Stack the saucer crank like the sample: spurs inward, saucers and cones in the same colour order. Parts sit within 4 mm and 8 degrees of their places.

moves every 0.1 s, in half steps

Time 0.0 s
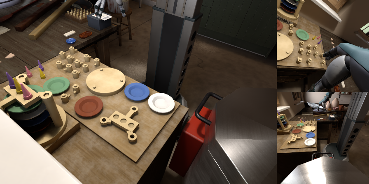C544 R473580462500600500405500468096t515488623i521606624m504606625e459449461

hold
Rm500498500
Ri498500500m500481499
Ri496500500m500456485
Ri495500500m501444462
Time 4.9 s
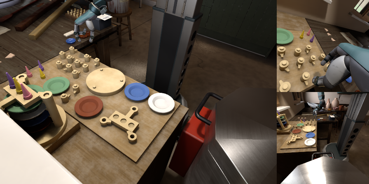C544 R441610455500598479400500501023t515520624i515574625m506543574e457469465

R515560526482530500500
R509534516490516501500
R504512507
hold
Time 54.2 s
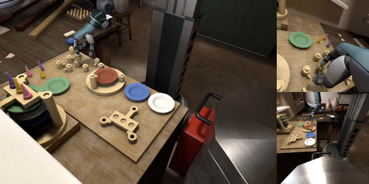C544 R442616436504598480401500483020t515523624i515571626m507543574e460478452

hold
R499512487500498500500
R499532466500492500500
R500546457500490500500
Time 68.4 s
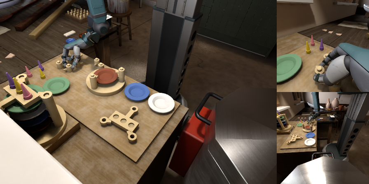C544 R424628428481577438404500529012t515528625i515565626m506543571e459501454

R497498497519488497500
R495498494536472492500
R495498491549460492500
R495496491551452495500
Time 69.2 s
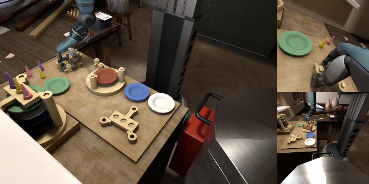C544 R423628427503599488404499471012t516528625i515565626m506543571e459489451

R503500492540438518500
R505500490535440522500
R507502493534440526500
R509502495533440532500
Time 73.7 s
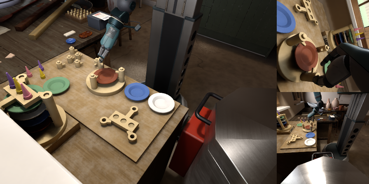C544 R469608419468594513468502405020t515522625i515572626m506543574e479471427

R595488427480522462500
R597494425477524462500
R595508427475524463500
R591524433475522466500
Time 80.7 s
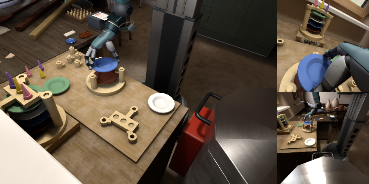C544 R468611408508596473411495455096t516483621i521604625m504601625e478474427

R499534501
R499526501
R500522500
R500518500
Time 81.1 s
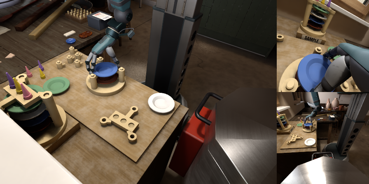C544 R468616408508596473411495455096t516483621i521604625m504601625e477481427

hold
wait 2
Rt499505502i500494502m500496501
Rt500502500i500498500m500499500
Rt500499499i500501499m500501500
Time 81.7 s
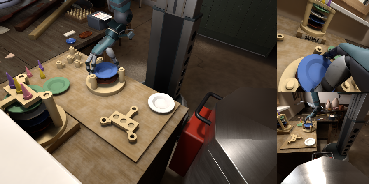C544 R468617408508596473411495455096t515482620i521604625m504601625e477482427

Rt500498499i500504499m500504500
Rt499496498i500506498m500506500
Rt501495497i500511494m500512496
Rt498497498i500510495m500509496
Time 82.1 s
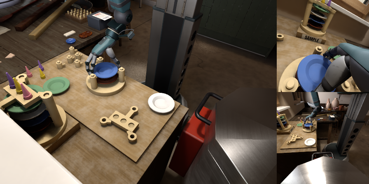C544 R468617408508596473411495455096t515478618i521607624m504605625e477482427

Rt500502500i500506496
R500496500t500504502i500505497
R500478500t501504502i500504497
R500456500
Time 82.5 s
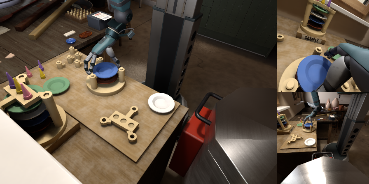C544 R468615408508596473411495455096t515480619i521611622m504613622e477480427

R500444500
R501446501
R500466500
hold
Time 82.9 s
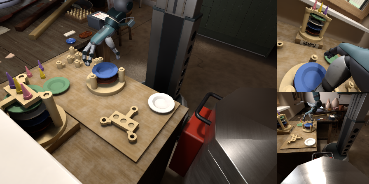C544 R468605408508596473411495455096t515481619i521611622m504613622e478470428

hold
hold
Rm500499500
Rt500502501i499501499m500485501
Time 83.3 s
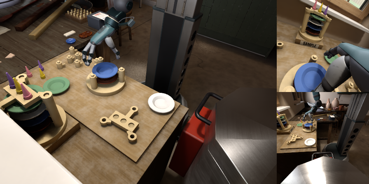C544 R468605408508596473411495455096t515481619i521611622m504612622e478470428

Rt500504503i496498501m500455491
Rt500506503i495495501m501435465
Rt500507503i496496501m502449457
Rt500504502m502474463
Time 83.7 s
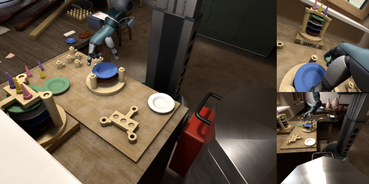C544 R468605408508596473411495455075t515487622i516606623m505547587e478470428

Rm501494485
Rm500498493
Rm500499496
R490498506500504500500t500511502i499483502
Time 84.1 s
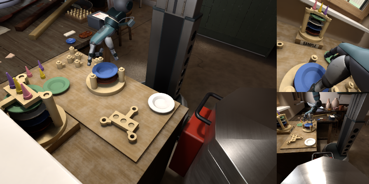C544 R468605408508596473411495455072t515488623i516605624m506544575e478470428

R471494518501510499500t500514502i499482502
R446498532501518499500t500514501i500484501
R419510550501524499500t500509500i500489500
R400520562501530499500i500489500
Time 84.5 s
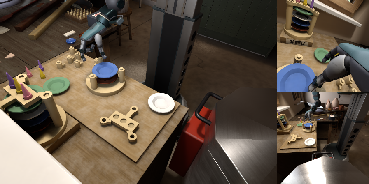C544 R457605414506596473406496466048t515502626i515586625m506544574e472469435

R392524566500532497500i500488500
R391524567500530497500t500501498i500489500
R392524568501528499500t500508499i500495500
R392522568501526499500t500511500i500496500
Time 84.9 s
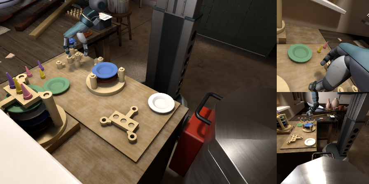C544 R435610427502596472401498487038t515506625i515574626m506543574e462473449

R391522570501526499500t500511500
R401522563501522499500t500511500
R423520552501516499500t500501500i500496500
R451516535500510500500t500504500i501493499m500500498
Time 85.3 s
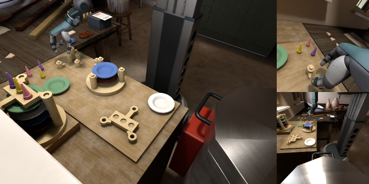C544 R415615439500596472400500502025t516518625i515572626m506543574e456478460

R476508518t500504500i500499500m500500501
Rm500500501
Rm500500501
R500500503500500500500i499502500
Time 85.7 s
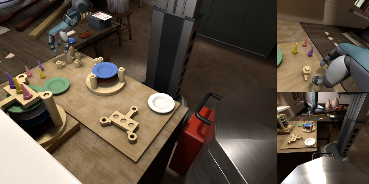C544 R412616441499596473400500504021t516521625i516570626m506543574e455480462

R496508490500498500500
R492528467500494500500
R490544455500492500500
R492552464500494500500
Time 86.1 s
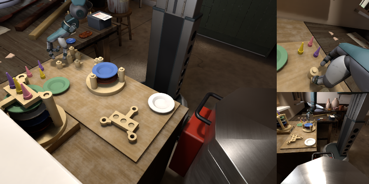C544 R410623435500596473400500500021t516522625i515571626m506543574e456485459

R496544480500496500500
R499522493
hold
hold
R500500500t499505500i500494500
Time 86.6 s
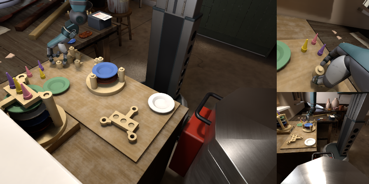C544 R410627433500596473400500499021t516522625i515571626m506543574e456491458

hold
Rt499505500i500494500
Rt500505500i500494500
Rt500505500i500494500
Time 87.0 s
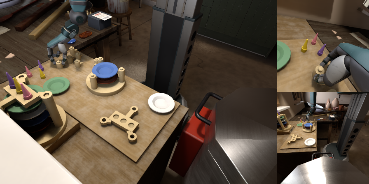C544 R410627433500596473400500499013t515527625i515566626m506543574e456492458

Rt500502499i500497499
Rt500503499i500497499m500500498
R500502500m500500497
hold
Rm500500497
hold
